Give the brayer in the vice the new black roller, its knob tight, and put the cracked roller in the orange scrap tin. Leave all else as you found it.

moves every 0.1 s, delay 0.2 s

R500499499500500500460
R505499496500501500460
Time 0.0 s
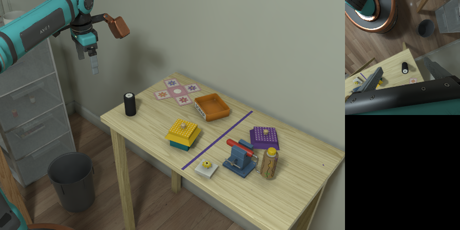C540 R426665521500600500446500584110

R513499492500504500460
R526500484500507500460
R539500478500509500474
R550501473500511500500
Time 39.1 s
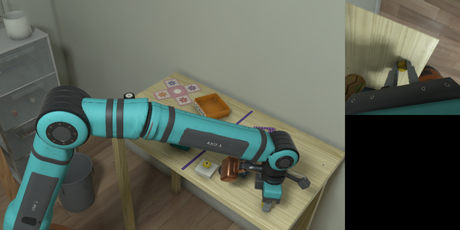C540 R567730417500600500480500402023

hold
R499498501500500500511
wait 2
R498499500
R498497500
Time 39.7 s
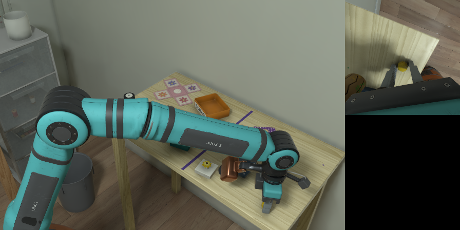C540 R567730417499600500480500402034

R499488500
R499475500
R499459500
R499446501
R500438504
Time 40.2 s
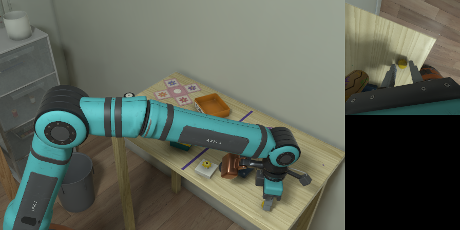C540 R567723417499600500480500402034

R501437510500500499528
R503442522
R506451535
R509467549
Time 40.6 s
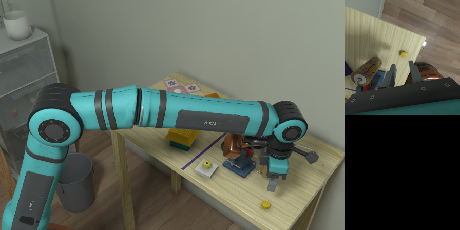C540 R568701420500600500480500402054

R510484555
R509504550
R506518537
R503526520
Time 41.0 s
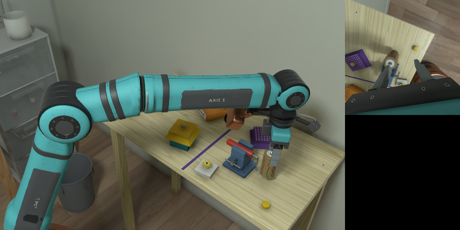C540 R572694438500600499480499402062

R500528509
R499525502
R499520500
R499511500
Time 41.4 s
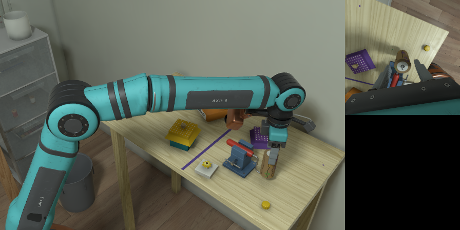C540 R573704443500600500480500402062

hold
hold
hold
R498498500500500500475
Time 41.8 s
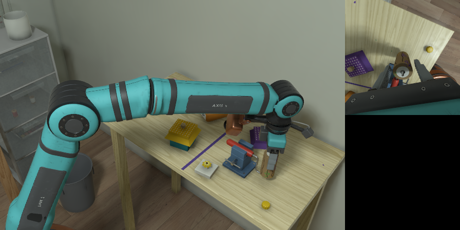C540 R573707443500600500480500402062

hold
hold
hold
R499496500
R499487500500500500493
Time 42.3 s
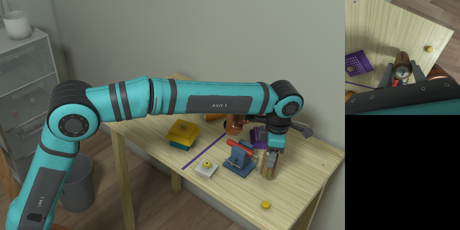C540 R573707443500600500480500402043

R499473500
R499456500
R499443500
R499437500
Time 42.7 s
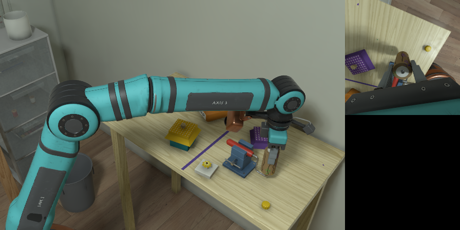C540 R573699443500600500480500402043

R497441504
R492454517
R486468533
R480480549
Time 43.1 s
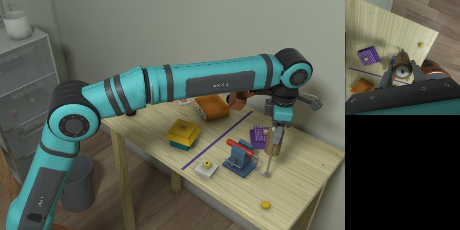C540 R572679444500600500480500402043

R477488558
R475493563
R475496564
R474497564
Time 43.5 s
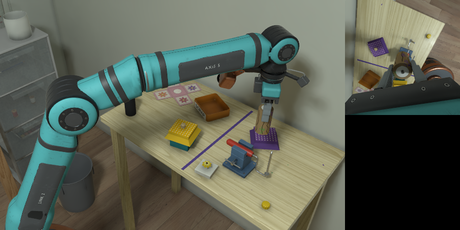C540 R565674464500600499480499402043

R474498563
R474499563
R474501564
R475503564
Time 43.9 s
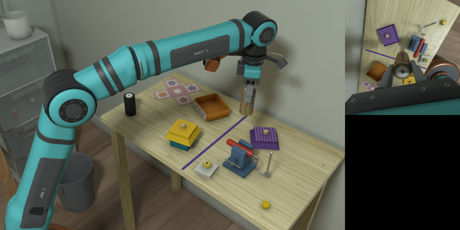C540 R557674487500600499480499402043

R475504563
R475507562
R475510562500500500500
R476516561
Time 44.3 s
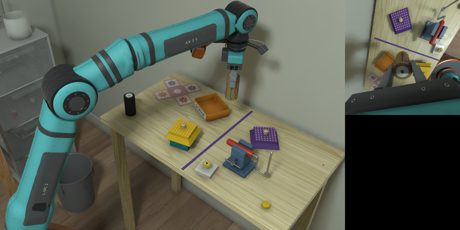C540 R548676510500600500480500402043

R477522558
R480532550
R483541540
R489547524
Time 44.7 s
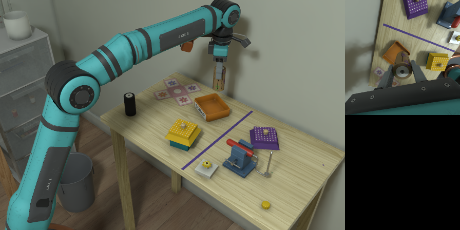C540 R540686534500600499480499402043

R495545510
R499535501
R500523499
R499511499
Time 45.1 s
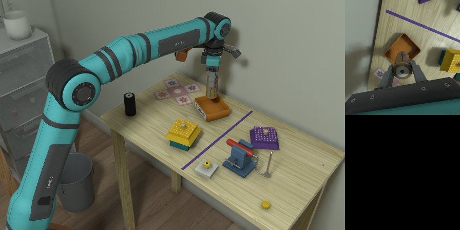C540 R538701538500600499480499402043

hold
hold
R500498499
hold
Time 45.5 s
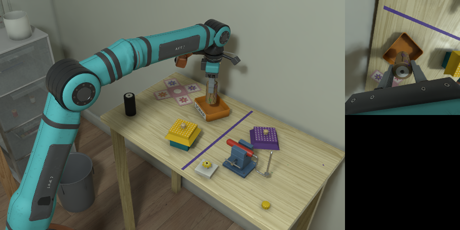C540 R538704538500600499480499402043

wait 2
R500498498
hold
R500498498
R500498498
hold
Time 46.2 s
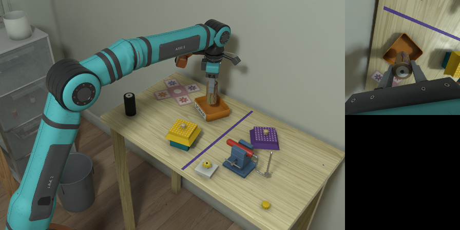C540 R538704538500600499480499402043

hold
R499499499
R499504500
R499510500
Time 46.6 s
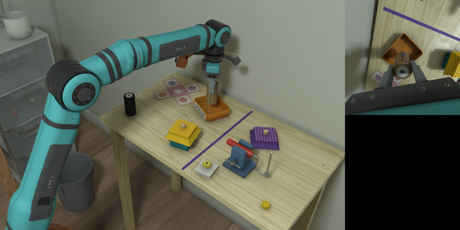C540 R538704538500600499480499402043

R500516499
R500519499
R500517499501500500500
R499512499
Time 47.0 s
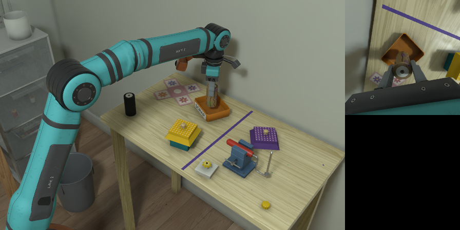C540 R538710538500600499480499402043

R499506499
R499501499
hold
hold
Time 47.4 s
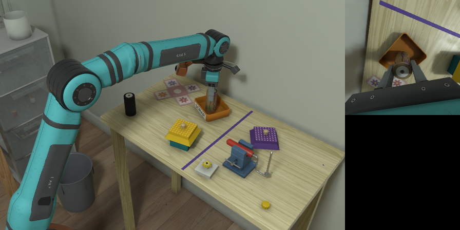C540 R538713538500600500480500402043

hold
R499500499
R499503499
R500504499
R500504499
R500505499
R500498499
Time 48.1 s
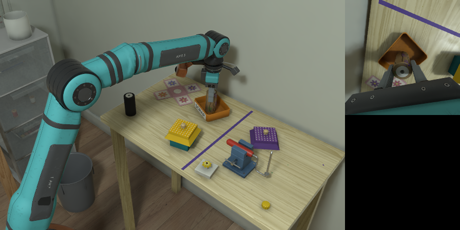C540 R538714538500600500480500402043

hold
hold
hold
hold
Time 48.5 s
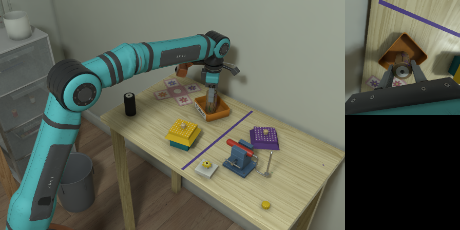C540 R538714538500600500480500402043

hold
R499499500500500500520
hold
hold
hold
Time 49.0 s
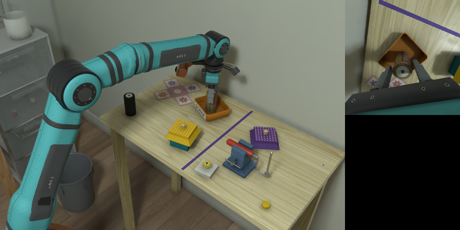C540 R538715538500600500480500402063

R500496499
R499487499
R498477499
R494467499
R485466498
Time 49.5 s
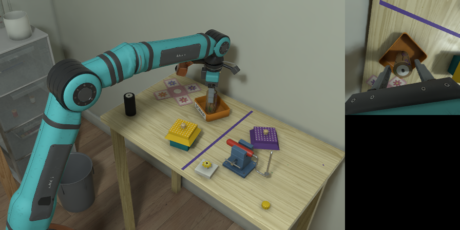C540 R538711538500600500480500402063

R468472498
R452482498
R440490498
R436493497
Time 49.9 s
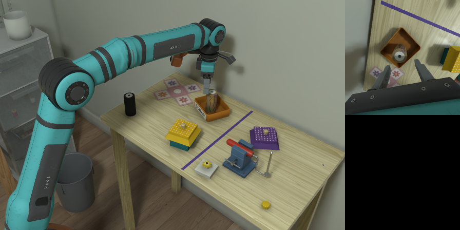C540 R529701538500600500480500402063

R435495497
R435497497
R435498497
R435499497
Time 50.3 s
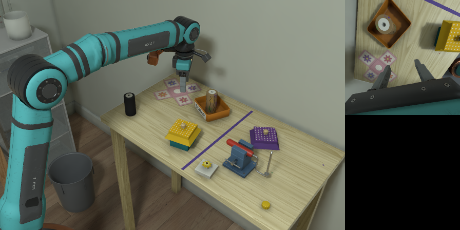C540 R505700537501600500480500402063

R435499497
R435500497
R436501497
R439503497
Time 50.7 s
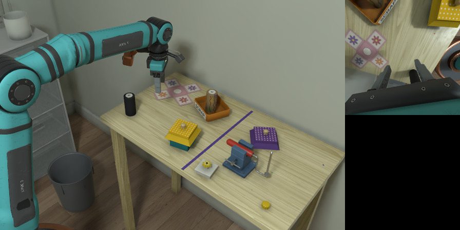C540 R482700537501600500480500402063

R445505497
R455507497
R469509497
R481509498
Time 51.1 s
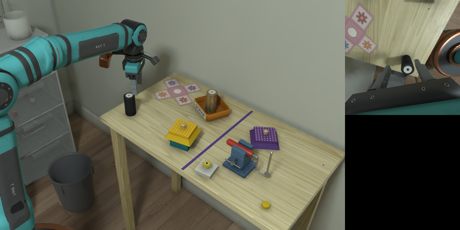C540 R460703536501600500480500402063

R491505499500500500500
hold
hold
hold
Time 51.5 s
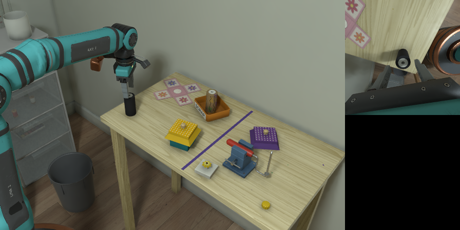C540 R457705536501600500480500402063

R501506497
R501513497
R501520497500500501500
R500521498
R500519498
